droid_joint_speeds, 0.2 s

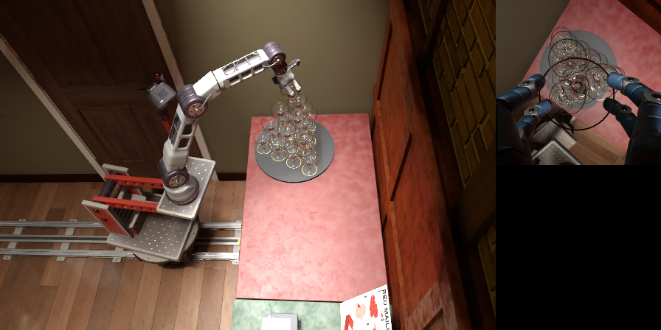R joints -40 22 63 2 80 81, 791 409 460, 17 19 -97, 75 -66 0, 74, tips 18 -48 147, 18 42 146, -18 41 146, -18 -44 147. Torso joints 312. Base. Camera 1168 -876 1852, -27 50 -82, 95 28 -13

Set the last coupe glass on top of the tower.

[0.01, -0.02, 0.13, 0.00, -0.10, -0.01, 0.53, 0.000, 0.000, 0.000, 0.000, 0.000, 0.000, 0.000, 0.000, 0.000, 0.000, 0.000, 0.000, 0.000, 0.000, 0.000, 0.00]
